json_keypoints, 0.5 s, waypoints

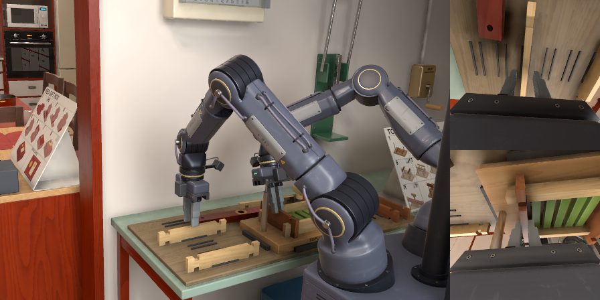R 422 75 894, -37 1 -93, -1 -100 -1, 11. L 514 302 868, -1 -1 -100, -100 1 1, 31. Base. Camera -591 919 1402, 81 -53 -25, -53 -84 5
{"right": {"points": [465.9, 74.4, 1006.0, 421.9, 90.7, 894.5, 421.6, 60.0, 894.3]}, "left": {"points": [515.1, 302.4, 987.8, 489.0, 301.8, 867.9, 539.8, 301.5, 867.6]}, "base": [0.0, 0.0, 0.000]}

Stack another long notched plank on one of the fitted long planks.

{"right": {"points": [467.0, 75.2, 1009.5, 422.0, 96.2, 898.3, 421.5, 54.6, 898.4]}, "left": {"points": [514.0, 301.0, 985.8, 489.0, 301.8, 865.7, 539.8, 301.5, 865.9]}, "base": [0.1, 0.3, 0.000]}
